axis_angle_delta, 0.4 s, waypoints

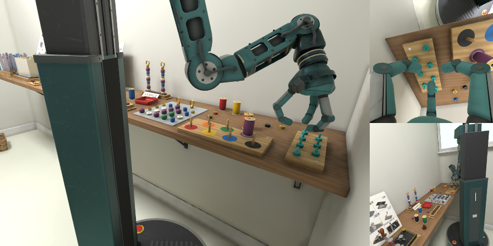R 429 -33 85, 1 1 -100, -22 97 1, 42, tips 0 -30 136, 26 15 136, -25 15 136. Base. Camera 119 -526 278, 1 93 -36, 100 0 3

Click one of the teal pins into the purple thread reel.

position: 3.2 -3.2 -2.0; rotation: -0.08 0.03 -1.00 12.5; thumb: 0.0 0.0 -0.1; index: 0.0 0.0 0.0; middle: 0.0 0.0 0.0
base: 0.0 0.0 0.0
